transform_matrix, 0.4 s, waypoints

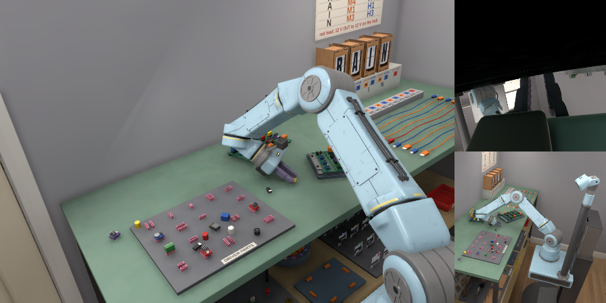R 522 -135 15, -70 -40 -59, 49 -87 1, 18. Base. Camera -110 469 577, 75 -47 -47, -57 -82 -8
matrix: 0.519 0.491 -0.700 0.522 0.282 -0.871 -0.403 -0.135 -0.807 0.012 -0.590 0.015; gripper: 0.018
base: 0.000 0.000 0.000

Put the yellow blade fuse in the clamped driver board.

matrix: 0.663 0.384 -0.642 0.515 0.266 -0.923 -0.277 -0.163 -0.699 0.013 -0.715 0.063; gripper: 0.000
